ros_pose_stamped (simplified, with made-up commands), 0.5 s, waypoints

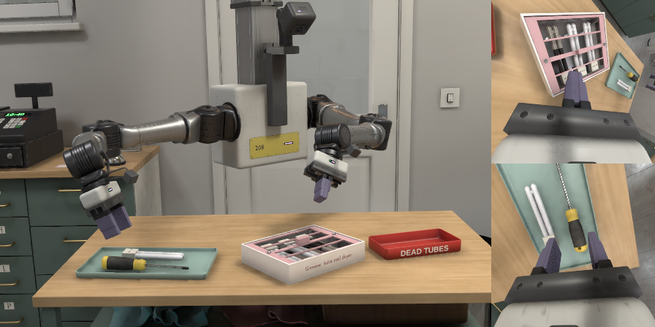R 435 -708 102, 31 26 -91, 67 -74 1, 48. L 610 -248 135, 38 -57 -73, -38 -81 44, 0. Base. Camera 1667 -1161 496, -82 54 -19, 55 83 -3
right_pose: {position: {x: 0.4354, y: -0.7085, z: 0.1017}, orientation: {x: -0.912, y: -0.354, z: -0.194, w: 0.069}}
right_gripper: {position: 0.0476}
left_pose: {position: {x: 0.6105, y: -0.2479, z: 0.1345}, orientation: {x: 0.921, y: -0.131, z: 0.245, w: 0.275}}
left_gripper: {position: 0.0000}
base: {forward: 0.0000, left: 0.0000, turn_left: 0.000}

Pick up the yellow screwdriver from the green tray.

right_pose: {position: {x: 0.4366, y: -0.7167, z: 0.0643}, orientation: {x: -0.896, y: -0.410, z: -0.156, w: 0.073}}
left_pose: {position: {x: 0.6142, y: -0.2273, z: 0.1292}, orientation: {x: 0.909, y: -0.036, z: 0.148, w: 0.388}}
base: {forward: -0.0001, left: 0.0000, turn_left: 0.000}
